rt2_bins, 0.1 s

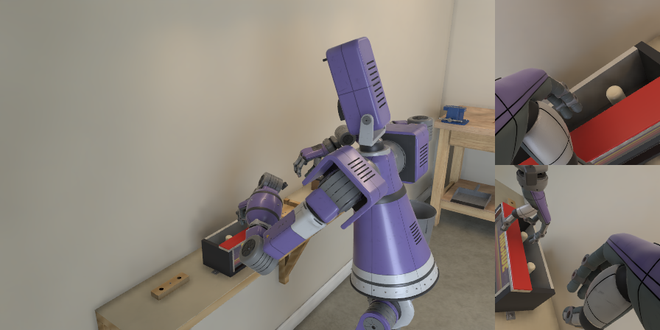R 385 -205 271, 36 11 -93, 57 76 31, 17, tips 15 31 124, 23 63 125, 6 63 125, -10 40 66. L 442 52 140, -1 -2 -100, -100 1 1, 69, tips 15 -5 124, 23 -89 126, 6 -89 125, -10 -40 66. Base. Camera -498 1185 941, 60 -71 -36, -77 -64 -3

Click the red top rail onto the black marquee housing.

0 128 128 128 128 128 128 135 128 124 128 128 132 128 128 133 128 128 128 128 127 132 144 130 125 119 43 128 128 128 128 128 128 128 128 128 128 128 128 128 128 128
